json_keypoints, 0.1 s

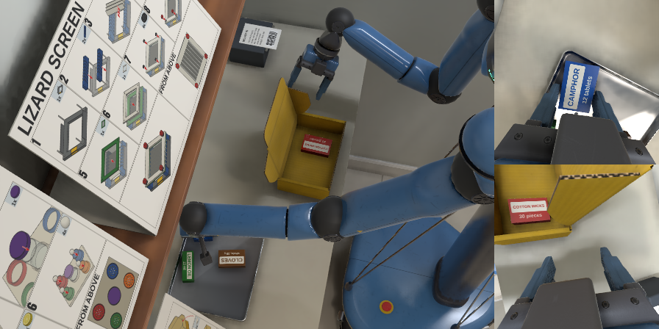R 484 -194 979, 28 43 -86, 95 0 31, 76. L 652 264 902, 7 -23 -97, -95 -31 0, 56. Base. Camera 320 837 2506, 15 -44 -89, -96 -26 -3
{"right": {"points": [451.3, -246.3, 1082.3, 438.5, -194.1, 964.7, 530.2, -194.1, 994.2]}, "left": {"points": [643.2, 291.2, 1018.7, 615.8, 252.2, 902.1, 688.3, 275.9, 902.1]}, "base": [0.0, 0.0, 0.000]}

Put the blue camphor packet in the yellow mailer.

{"right": {"points": [451.3, -246.4, 1082.4, 438.6, -194.2, 964.8, 530.2, -194.2, 994.3]}, "left": {"points": [642.6, 291.1, 1019.1, 616.7, 252.6, 902.4, 686.7, 275.7, 902.6]}}
